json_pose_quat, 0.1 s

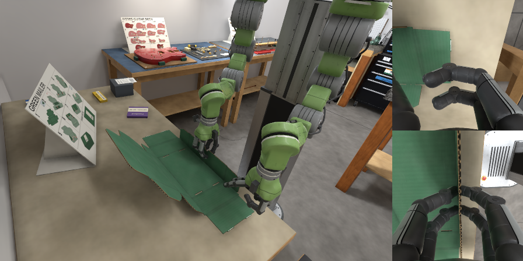R 391 -5 48, -2 0 -100, -100 1 2, 0, tips 19 -4 145, 18 8 146, -18 8 145, -18 -3 145. L 450 296 79, 0 0 -100, 1 100 0, 62, tips 18 -25 95, 18 -104 128, -18 -103 128, -18 -22 98. Base. Camera 869 490 611, -54 -63 -56, -80 59 9
{"right": {"position": [0.391, -0.005, 0.048], "rotation": [0.008, 0.704, -0.711, -0.009], "gripper": 0.000, "thumb": [0.019, -0.004, 0.145], "index": [0.018, 0.008, 0.146], "middle": [-0.018, 0.008, 0.145], "ring": [-0.018, -0.003, 0.145]}, "left": {"position": [0.450, 0.296, 0.079], "rotation": [0.001, -0.003, -1.000, 0.001], "gripper": 0.062, "thumb": [0.018, -0.025, 0.095], "index": [0.018, -0.104, 0.128], "middle": [-0.018, -0.103, 0.128], "ring": [-0.018, -0.022, 0.098]}, "base": [0.000, 0.000, 0.000]}

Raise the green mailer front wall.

{"right": {"position": [0.391, -0.005, 0.043], "rotation": [0.010, 0.703, -0.711, -0.008], "thumb": [0.019, 0.024, 0.125], "index": [0.018, -0.035, 0.112], "middle": [-0.018, -0.034, 0.113], "ring": [-0.018, 0.037, 0.113]}, "left": {"position": [0.450, 0.296, 0.078], "rotation": [0.002, -0.003, -1.000, 0.000], "index": [0.018, -0.103, 0.129], "middle": [-0.018, -0.104, 0.128], "ring": [-0.018, -0.022, 0.097]}}
